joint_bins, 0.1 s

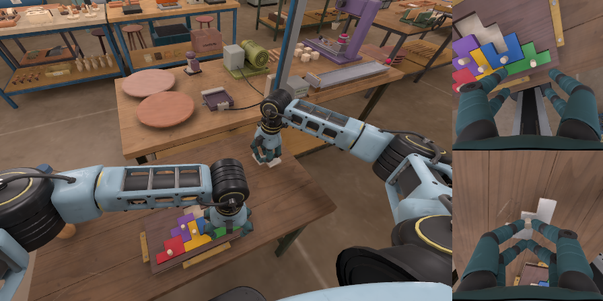R joints 51 57 -57 94 -111 90 15, 489 -318 68, 0 0 -100, -96 -28 -1, 6, tips 18 -10 130, 19 12 130, -19 4 128, -19 -7 128. L joints 81 -3 -100 98 -101 82 -6, 303 -106 77, 0 0 -100, -32 -95 0, 62, tips 19 40 131, 19 -38 131, -19 -38 131, -19 38 131. Torso joints 575. Base. Camera 126 -32 604, 61 -24 -75, -37 -93 0

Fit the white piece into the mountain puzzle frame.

128 129 125 140 127 129 109 0 128 128 128 128 128 128 128 128 128 128 128 128 132 146 129 146 129 129 127 160 128 128 128 128 128 128 128 128 128 128 128 128 128 128 128 128
